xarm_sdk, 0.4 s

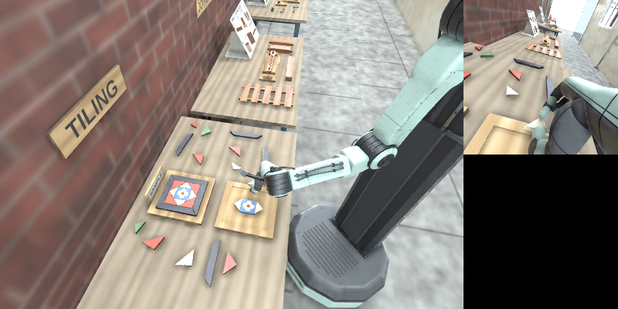R 474 -224 53, 21 -28 -94, -78 -62 1, 9, tips 23 35 129, 24 74 131, 8 53 76, -13 51 68. Base. Camera 861 268 894, -34 -59 -74, -87 49 0
arm.set_servo_cartesian([474.0, -224.4, 53.3, 179.6, -20.5, -51.4])
arm.set_gripper_position(68)
arm.move_thumb(22.5, 35.3, 129.0)
arm.move_index(23.6, 74.1, 131.3)
arm.move_middle(8.1, 53.1, 76.3)
arm.move_ring(-13.4, 50.7, 67.8)
base.move(0.0, 0.0, 0.0)

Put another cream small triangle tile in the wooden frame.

arm.set_servo_cartesian([507.7, -199.9, 38.0, 180.0, -20.2, -49.0])
arm.set_gripper_position(0)
arm.move_thumb(22.5, 40.8, 126.2)
arm.move_index(24.7, 67.4, 128.3)
arm.move_middle(8.1, 52.7, 77.0)
arm.move_ring(-13.3, 50.3, 68.5)
base.move(0.1, 0.0, 0.0)
